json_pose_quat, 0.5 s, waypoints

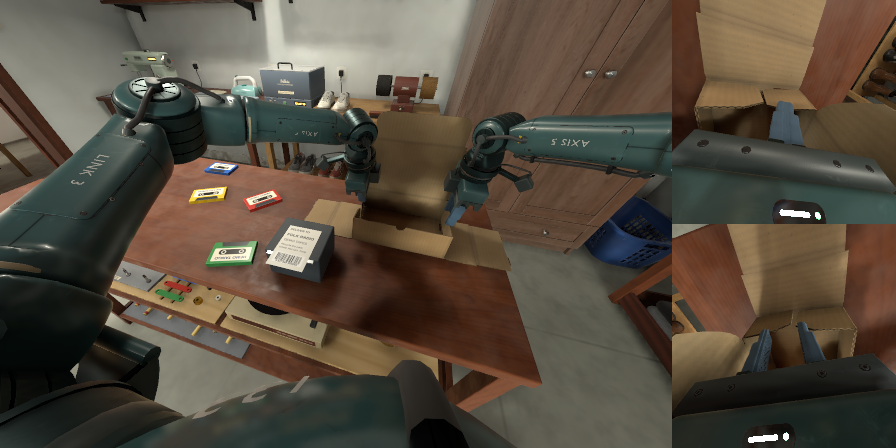R 602 -118 73, 17 5 -98, -99 -2 -17, 38. L 611 105 73, 34 -5 -94, 94 2 34, 0. Base. Head 17 41. Camera 107 25 416, 72 22 -66, 29 -96 0
{"right": {"position": [0.602, -0.118, 0.073], "rotation": [0.076, -0.714, 0.694, -0.041], "gripper": 0.038}, "left": {"position": [0.611, 0.105, 0.073], "rotation": [0.138, 0.694, 0.699, 0.103], "gripper": 0.000}, "base": [0.000, 0.000, 0.000], "head": [0.299, 0.721]}

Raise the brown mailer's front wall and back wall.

{"right": {"position": [0.602, -0.117, 0.061], "rotation": [0.073, -0.715, 0.694, -0.040]}, "left": {"position": [0.604, 0.123, 0.107], "rotation": [0.106, 0.771, 0.620, 0.104], "gripper": 0.001}}
